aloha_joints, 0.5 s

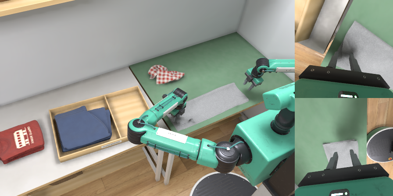R joints 108 68 -115 122 -95 73 -36, 503 -331 883, 14 3 -99, -99 0 -14, 40. L joints 88 46 -101 113 84 -79 87, 520 196 819, -1 0 -100, 34 -94 0, 37. Torso joints 556. Base. Camera -262 820 2166, 57 -30 -76, -45 -89 3
[1.535, 0.807, -1.765, 1.973, 1.465, -1.375, 1.525, 0.33, 1.887, 1.183, -2.016, 2.129, -1.654, 1.269, -0.633, 0.36, 0.556, 0.000, 0.000, 0.000]

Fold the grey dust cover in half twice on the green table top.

[1.503, 0.805, -1.776, 1.967, 1.432, -1.353, 1.573, 0.33, 1.887, 1.183, -2.016, 2.129, -1.653, 1.269, -0.633, 0.36, 0.556, 0.000, 0.000, 0.000]
